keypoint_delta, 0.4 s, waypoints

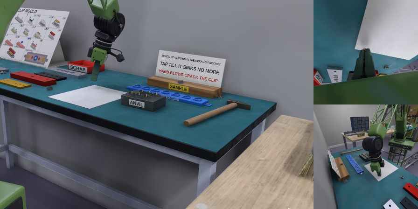R -235 316 1269, -26 96 0, 0 0 -100, 1. Camera 338, 1 30 95, 100 -5 0

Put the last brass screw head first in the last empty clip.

R545503486447476440462475453
